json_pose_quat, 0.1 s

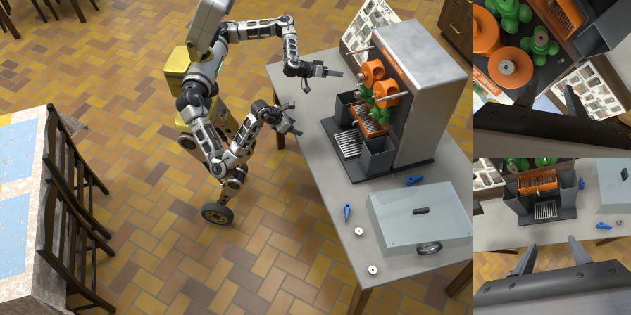R 480 -214 337, 54 36 -76, 56 -83 0, 60. L 601 102 345, 88 33 -35, -48 65 -59, 50. Base. Camera 669 -1230 1538, -25 55 -80, 96 26 -12
{"right": {"position": [0.480, -0.214, 0.337], "rotation": [0.101, -0.898, -0.275, -0.329], "gripper": 0.060}, "left": {"position": [0.601, 0.102, 0.345], "rotation": [0.564, -0.407, 0.713, -0.089], "gripper": 0.050}, "base": [0.000, 0.000, 0.000]}

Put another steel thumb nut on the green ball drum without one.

{"right": {"rotation": [0.100, -0.898, -0.275, -0.329]}, "left": {"position": [0.590, 0.119, 0.336], "rotation": [0.507, -0.524, 0.660, -0.182]}}
